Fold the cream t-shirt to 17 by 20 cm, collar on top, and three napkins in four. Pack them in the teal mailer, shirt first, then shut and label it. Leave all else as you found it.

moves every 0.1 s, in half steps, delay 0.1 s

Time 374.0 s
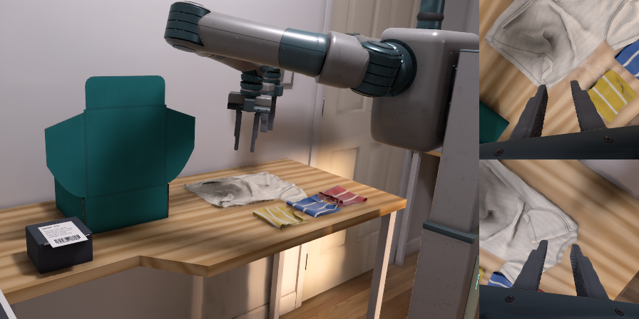C516 R530590666499600500549500587038e607512700 L508593601495600505600505494038e471502526

hold
hold
R515506485500490500500 L497510497499510502500e502500505
R528516471500480500500 L491522496497520503496
R543528453500468500500e508514506 L483536494495530502500
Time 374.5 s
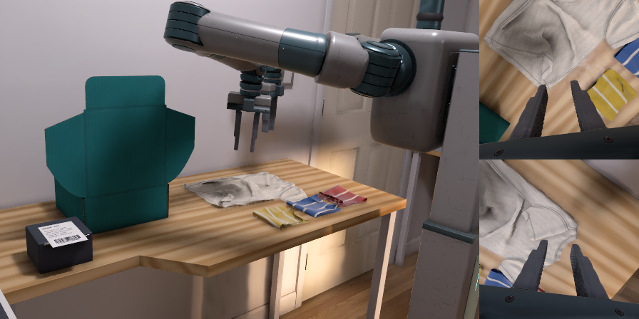C516 R531591665500600500546500589038e608512700 L508593600495600505599505491038e471501526

R551534444500462500500e507514503 L479544493492538503500
R554540439500458500500 L477550492492542503500
R555544437500456500494 L478552490492544503495
R553542440498454499500 L478548490492546503500
R552544442498454499500 L480548491491546505495
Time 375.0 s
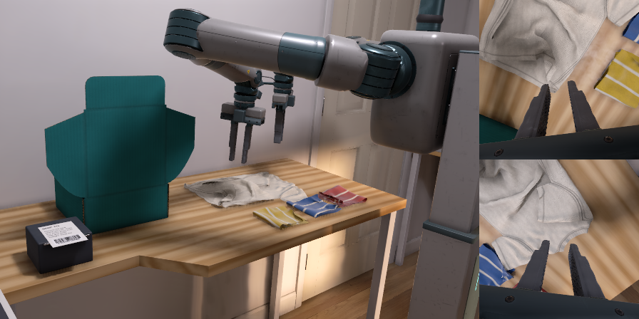C516 R540598654500600501521499598032e610515701 L503603599495600501593505464029e471505527

R550546446498454499500 L482548492491546505500
R549548445500454500500 L484548493491544505500e499520522
R548554442500454500500 L484552493492542503500e499524517
R546562435500454500500 L482556492496540500500e500528511
R541570428500454500500 L482562492498538499500e498532504
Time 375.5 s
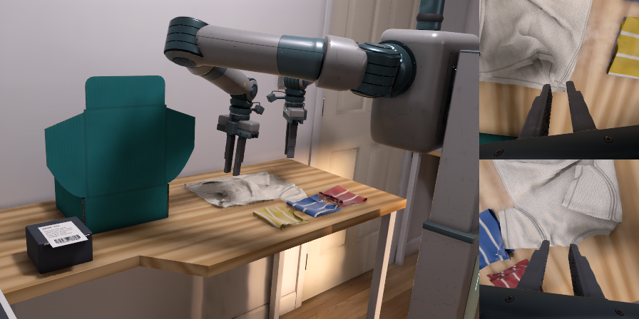C516 R550608643500600501488499599032e609521701 L499613598492600497577504437024e470510530

R532574422500454500500 L482560492498538499500
R523578418498454499500 L486560492500536500500
R514578419498456499500 L488558492500536500500
R509568432500462500500 L492548494500530500500
R504552447500472500500 L494536495500524500500
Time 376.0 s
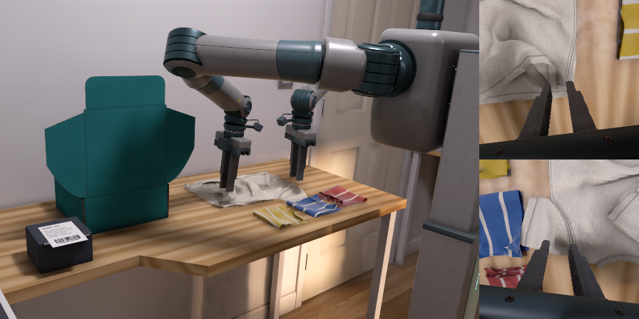C516 R555624627500600500458500591032e601531696 L495626596492600498559503419024e470516530

R501530468500482500500
R503514484 L501508498
hold
hold
hold
R505514502499500502503 L498512505501500498512
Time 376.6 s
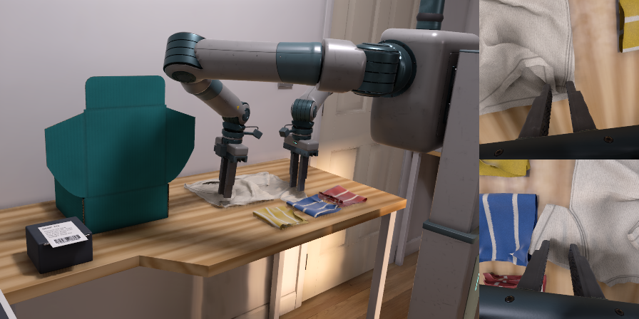C516 R555629622500600500448500586032e596537692 L495630596492600498552503414024e470519530

R507528503e506516501 L495526511
R506538505e505522498 L495534511
R505538502 L499534506
R504534502 L501528503
R504526500 L502522501
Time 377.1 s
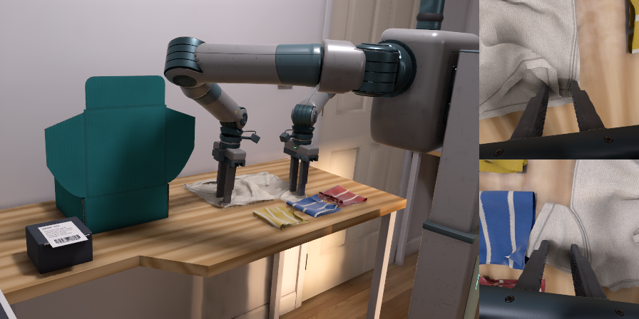C516 R556635623500600500448500586035e597540691 L494634597493600499552502414036e470522531

R503516499 L503514499
hold
hold
hold
hold
